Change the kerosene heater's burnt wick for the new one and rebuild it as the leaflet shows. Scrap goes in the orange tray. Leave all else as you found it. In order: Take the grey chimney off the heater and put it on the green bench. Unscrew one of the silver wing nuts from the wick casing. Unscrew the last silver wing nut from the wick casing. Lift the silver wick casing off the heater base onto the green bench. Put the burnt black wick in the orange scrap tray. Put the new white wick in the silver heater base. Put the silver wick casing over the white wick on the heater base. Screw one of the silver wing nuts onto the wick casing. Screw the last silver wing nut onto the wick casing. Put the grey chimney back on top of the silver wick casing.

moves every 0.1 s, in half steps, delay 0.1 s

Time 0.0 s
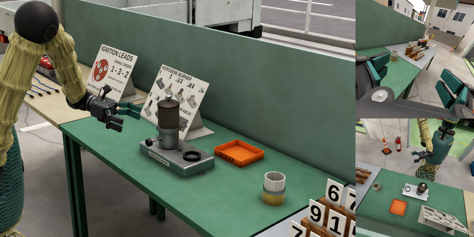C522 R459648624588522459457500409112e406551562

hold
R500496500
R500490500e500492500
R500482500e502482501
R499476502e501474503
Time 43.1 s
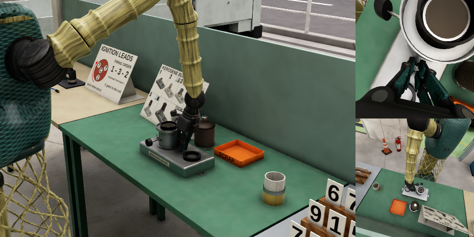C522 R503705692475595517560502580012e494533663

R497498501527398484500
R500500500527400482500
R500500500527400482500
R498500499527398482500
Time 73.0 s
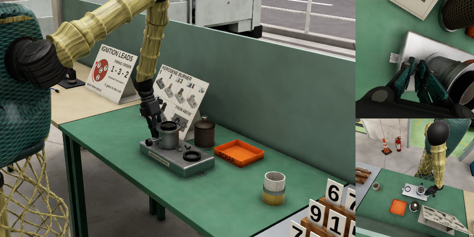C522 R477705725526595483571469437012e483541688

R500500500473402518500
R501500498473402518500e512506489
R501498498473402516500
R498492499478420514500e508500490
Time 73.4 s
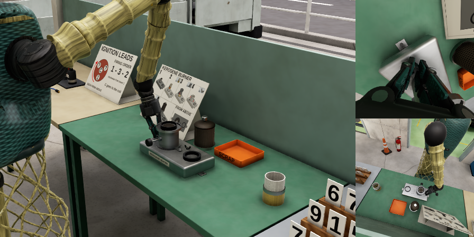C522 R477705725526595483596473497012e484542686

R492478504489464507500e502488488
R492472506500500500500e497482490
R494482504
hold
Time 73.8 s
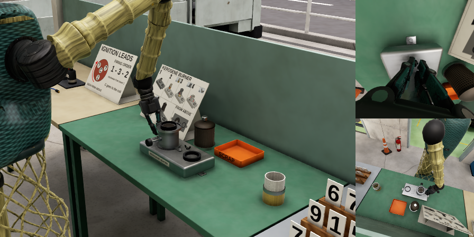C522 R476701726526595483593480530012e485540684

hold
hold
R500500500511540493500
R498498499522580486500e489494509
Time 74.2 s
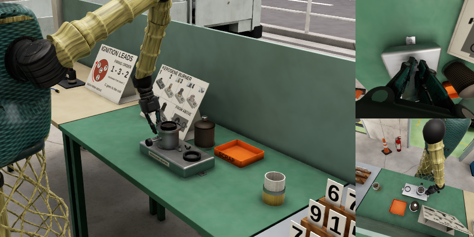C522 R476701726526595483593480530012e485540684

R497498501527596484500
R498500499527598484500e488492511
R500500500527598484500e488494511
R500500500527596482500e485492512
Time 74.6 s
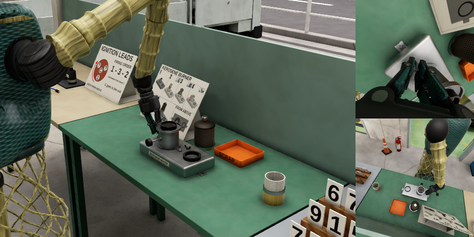C522 R476700726526595483588470464012e482538686

R500500500526596481500
R497498501527598484500
R497498501527598484500e480490514
R500500500527600482500
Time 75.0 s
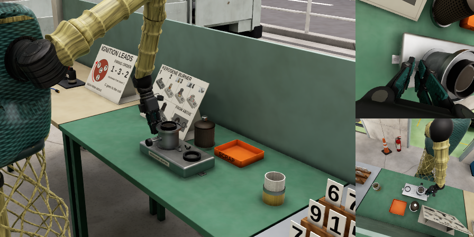C522 R476701726526595483527476407012e477535690

R500500500527602482500e474490519
R499498502527602482500
R500500500527602482500e469488523
R498500499527600482500
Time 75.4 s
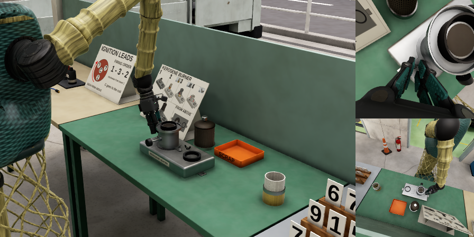C522 R476701726526595483453497412012e471533695

R498500499527602482500e459488528
R499498502527602482500e457488527
R500498500527602482500e452488530
R500498500529602483500e443488535
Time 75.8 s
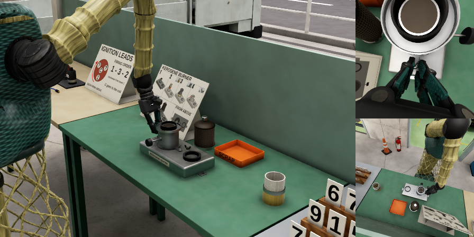C522 R476701726526595483410517460012e464531700

R498500499527602482500e438492538
R497500501527600482500e436494539
R499500502527600482500
R500498500527602482500
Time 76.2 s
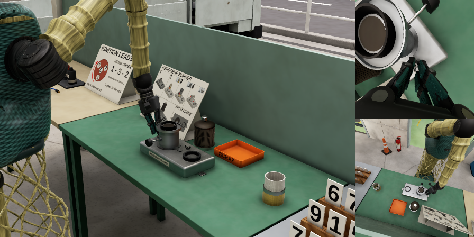C522 R476701726526595483416531546012e447529710

R500500500527602482500e435502535
R499500502527600482500
R497500501527600482500e444506527
R498498499527602482500
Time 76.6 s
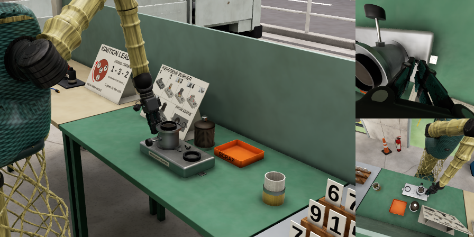C522 R476701726526595483477523594012e434530717

R501498498529602483500
R500500500529600483500
R500500500527598482500e462510519
R499500502525594483500e480506510
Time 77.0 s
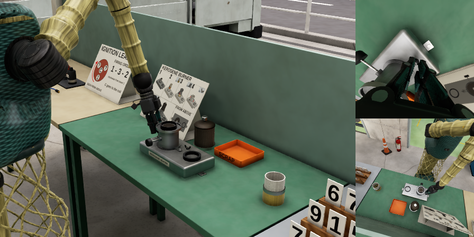C522 R476700726526595483543504590012e426531720

R500500500525592483500e490502503
R500500500525592483500e497502501
R501504498524580487500
R503518497513546492500
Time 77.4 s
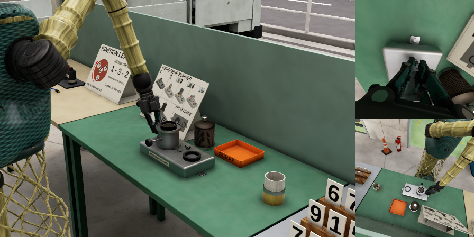C522 R476701726526595483590482540012e423532721

R506528496
R505518498
hold
hold
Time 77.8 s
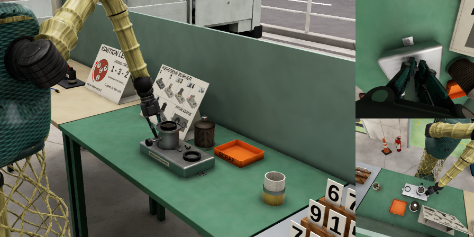C522 R477705725526595483595477520012e423536724

R498500499500500500500
hold
hold
R499500502
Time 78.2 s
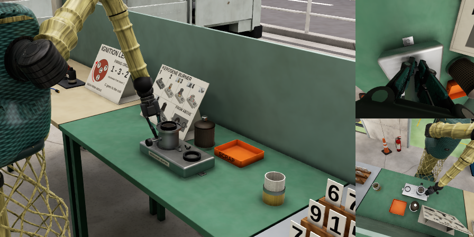C522 R477705725526595483595477520012e423536724

R499500502
hold
hold
R500500500489458507500
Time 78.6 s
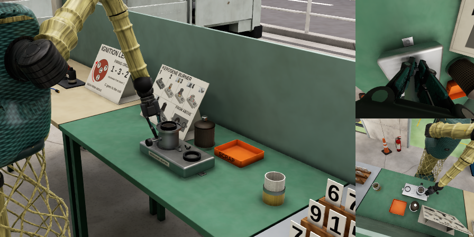C522 R477705726526595483595477520012e423536724

R500500500478414516500
R500500500473398518500
R500500500471398517500e545490480
R500498500471398517500
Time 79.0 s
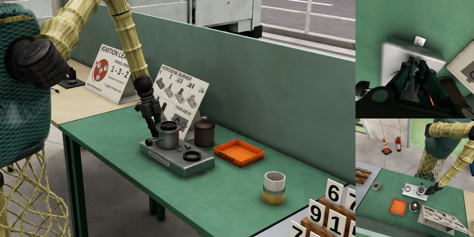C522 R476705725526595483568494573012e428535722

R502498501473398518500
R500498500473398518500e557492471
R499500502471398517500
R499500502471398517500
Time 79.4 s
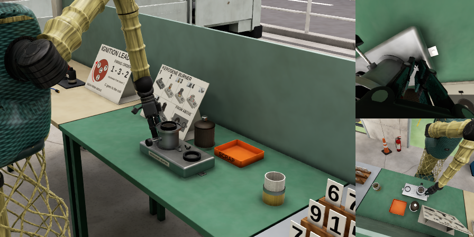C522 R477705725526595483498518598012e439533716

R500500500473398518500e571500461
R500500500473398518500
R500502500473398518500e572506457
R500502500473398518500
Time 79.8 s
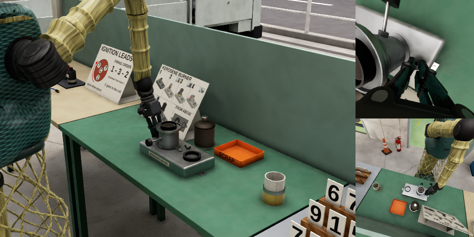C522 R477705725526595483423531555012e456533706

R498500499470398519500
R498500499471398517500e557512463
R500500500473398518500
R500502500472398520500
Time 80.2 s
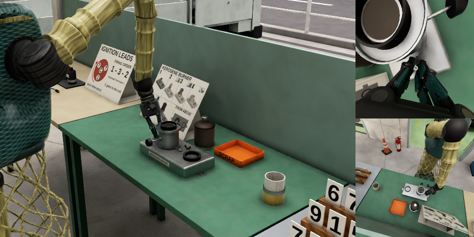C522 R477705726526595483404525489012e466534700

R500500500471398517500e539512473
R500500500473400518500
R500500500473402518500
R500500500473402516500e523510483
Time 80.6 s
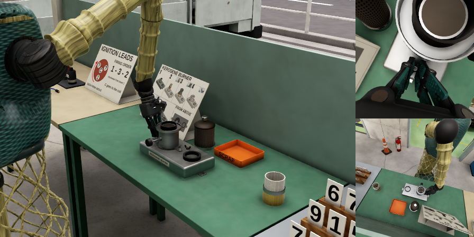C522 R477705725526595483444500417012e475538694

R499500502473402516500
R499498502473400516500e520508484
R499498502473402518500
R500500500473402518500
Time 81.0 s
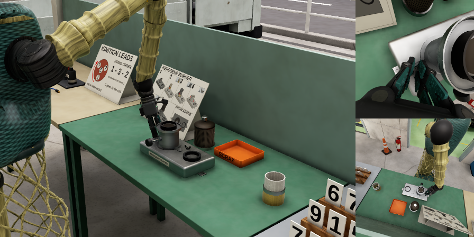C522 R477705725526595483514478403012e480540690

R499500502473402518500e517508487
R499500502473402516500
R500500500475402517500e515508488
R498500499473402518500
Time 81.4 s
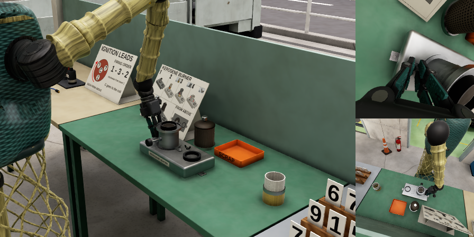C522 R477704726526595483577469444012e483541688

R498502499473402518500e515508488
R500502500473402518500
R500500500473402518500e512508489
R497494501478420514500
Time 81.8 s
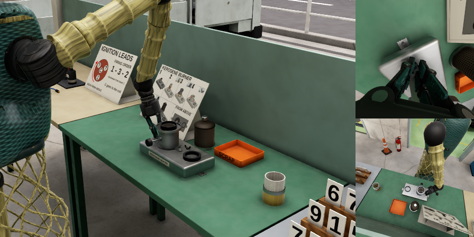C522 R477705726526595483596477516012e485543686

R495480502490464505500
R492472506500498500500
R492480504
hold
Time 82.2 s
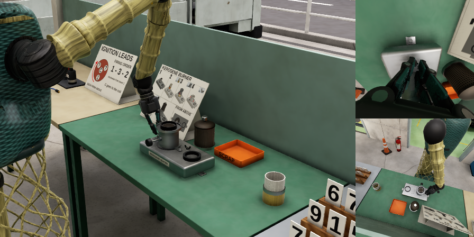C522 R476701726526595483593480530012e484540685

hold
R500502500511542493500e500502500
R498500499522582486500
R497498501527596484500e489494509
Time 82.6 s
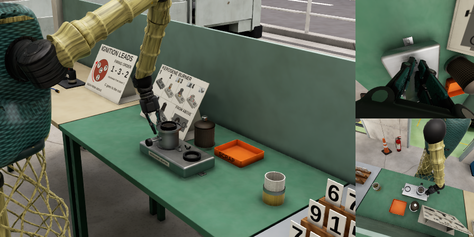C522 R476701726526595483597475509012e484539685

R499498502527596484500
R500500500527598484500e488494511
R500500500526598481500
R500500500526596481500e482492515
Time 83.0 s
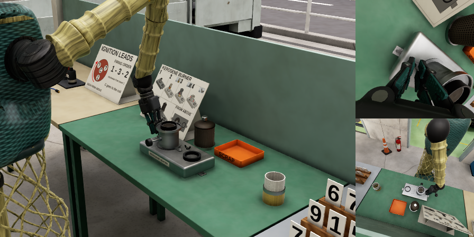C522 R476701726525595483573470439012e481538687

R497500501527596484500
R498498499527598484500
R500498500527600482500e474488519
R500500500527602482500
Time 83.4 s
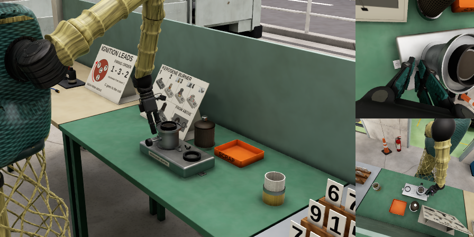C522 R476701726526595483509480402012e477535690

R500500500527602482500e471488522
R500500500527602482500e466488524
R497500501529602483500e464488525
R498498499527600482500
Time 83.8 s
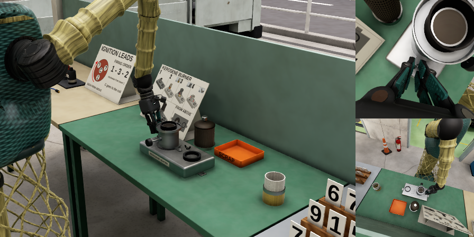C522 R476701726525595483437503422012e471533695

R500498500527600482500e453486530
R500500500527602482500
R499500502527602482500e446490534
R499498502527602482500
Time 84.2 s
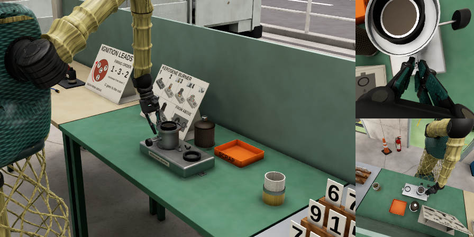C522 R476701726526595483404524489012e461530702

R498498499527602482500e436494537
R498498499527602482500
R499500502527602482500
R499500502527600482500e438502533
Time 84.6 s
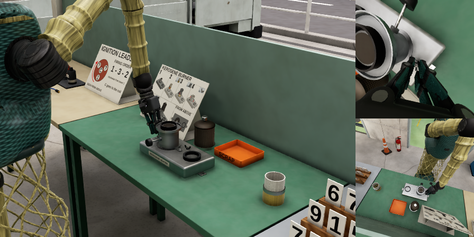C522 R476701726526595483435530570012e443529712

R500500500529600483500
R500500500529600483500
R498500499527602482500
R498500499527602482500e457508521
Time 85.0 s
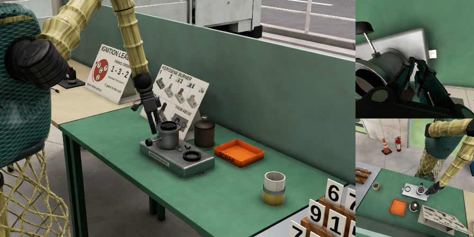C522 R476701726526595483496518598012e433530717

R500500500527600482500
R501500498527598484500
R500500500527594484500e477506511
R499498502525592483500e488502504
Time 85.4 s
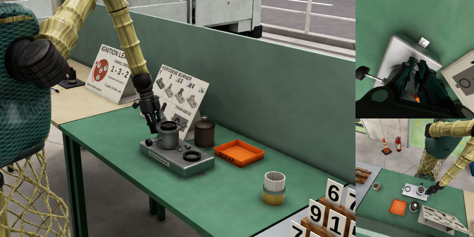C522 R476701726526595483572493569012e424532721

R499500502525592483500e497500501
R501504498522580486500
R504518495513546492500
R506528496
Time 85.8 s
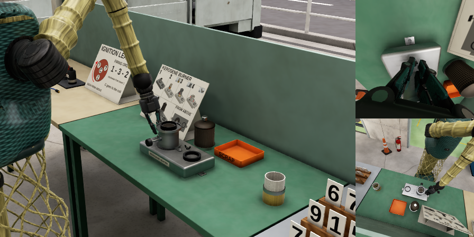C522 R476702726526595483595478520012e423534723

R504518499
hold
hold
hold
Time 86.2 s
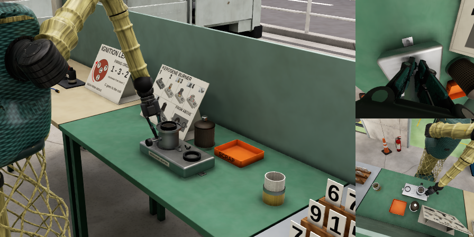C522 R477705726526595483595477520012e423536724

R500500500
hold
R500500500492472506500
R498500499481432512500
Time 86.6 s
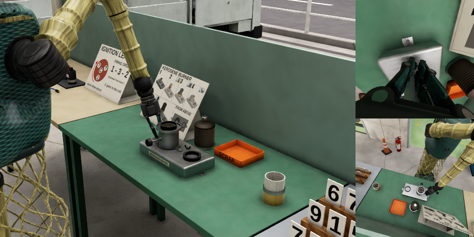C522 R477705725526595483595478522012e423536724

R500500500475410517500
R500500500473404516500e541490480
R500500500473402516500
R502498501475404517500
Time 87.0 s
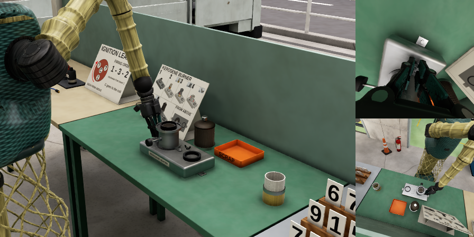C522 R477705725526595483554500584012e432534720

R500498500473404516500
R500500500473404516500
R499500502473404518500e567494466
R499500502473404518500
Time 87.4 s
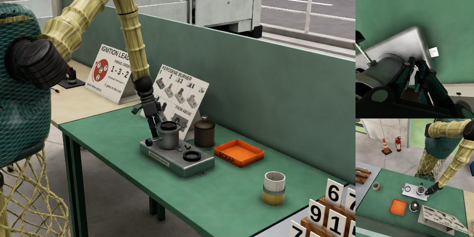C522 R477704725526595483493519598012e438533716

R500502500473404516500e571500461
R498502499475404517500
R500500500474404519500
R499500502473404518500
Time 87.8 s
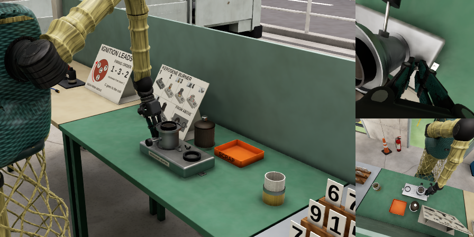C522 R477704725526595483423531555012e457533706

R500502500473404516500e556510467
R498500499473404516500
R498500499473404518500
R500500500473406518500e545512469
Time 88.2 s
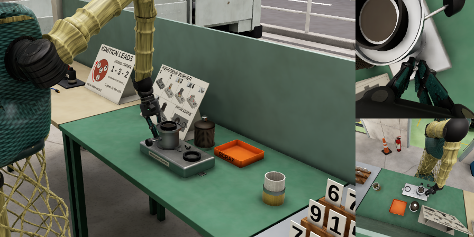C522 R477704726526595483404526494012e465534701

R497490501483438511500
R492474504497482503500
R492474506503504499500
R493486502
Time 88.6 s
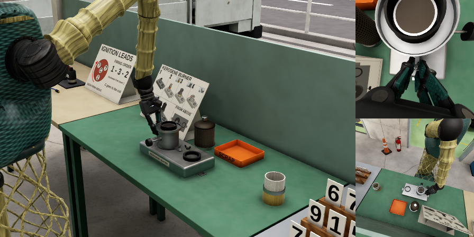C522 R476701726526595484410518460012e469532696

hold
hold
R500502500
hold
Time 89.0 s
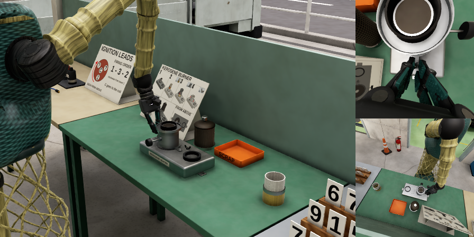C522 R476701726526595484410518460012e469532696

hold
R497498501
hold
hold
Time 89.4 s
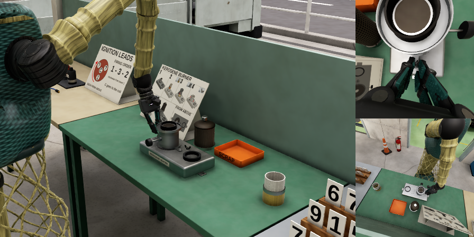C522 R475700726526595484410518460012e469532696

R498498499511544493500e489496507
R498498499522586484500
R500500500527602482500e456488529
R499500502529604483500
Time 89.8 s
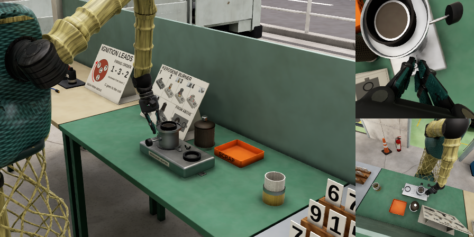C522 R475700726526595483405528511012e463530700

R500500500529604483500e446490534
R500500500527604482500
R498498499527604482500e434494538
R497498501529602483500e432496538
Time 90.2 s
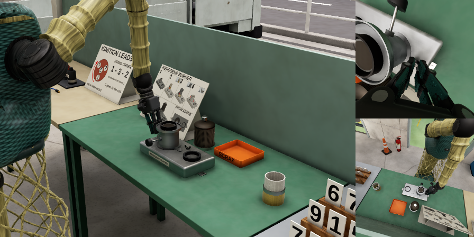C522 R475700726526595483438530573012e454529706

R499498502530602481500
R500500500527602482500e435504535
R500500500527604482500
R500500500527604482500e447506526
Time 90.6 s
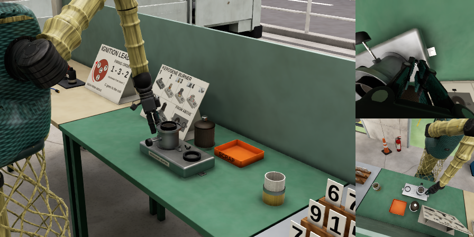C522 R475700726526595483511515598012e439529714

R500500500529602483500
R500500500529602483500
R497500501527598482500e457508519
R498500499525592483500
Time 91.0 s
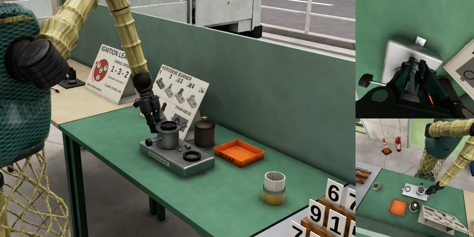C522 R475700726526595483582487555012e426531720

R503512497517562489500
R508526494
R506524496500504500500
R503510499500500500500
